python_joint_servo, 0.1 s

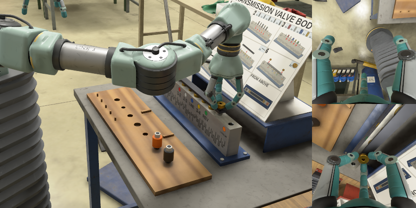R joints 77 69 -61 69 -148 130 149, 471 -588 140, 0 0 -100, 95 -31 0, 27, tips 0 -23 146, 18 10 146, -19 10 146. L joints 113 30 -87 105 -109 121 -54, 439 109 281, 0 0 -100, 0 -100 0, 142, tips 0 82 147, 71 -41 147, -71 -41 147. Torso joints 376. Base. Camera -411 -1007 644, 71 52 -48, 61 -79 4
right.servo_j([1.342, 1.198, -1.066, 1.210, -2.583, 2.277, 2.601])
right.gripper.move(0.027)
right.move_thumb(0.000, -0.023, 0.146)
right.move_index(0.018, 0.010, 0.146)
right.move_middle(-0.019, 0.010, 0.146)
left.servo_j([1.965, 0.519, -1.526, 1.831, -1.903, 2.116, -0.949])
left.gripper.move(0.142)
left.move_thumb(0.000, 0.082, 0.147)
left.move_index(0.071, -0.041, 0.147)
left.move_middle(-0.071, -0.041, 0.147)
torso.move(0.376)
base.move(0.000, 0.000, 0.000)

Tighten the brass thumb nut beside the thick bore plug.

right.servo_j([1.408, 1.210, -1.175, 1.210, -2.506, 2.221, 2.023])
right.gripper.move(0.033)
right.move_thumb(0.000, -0.025, 0.146)
right.move_index(0.021, 0.012, 0.146)
right.move_middle(-0.021, 0.011, 0.147)
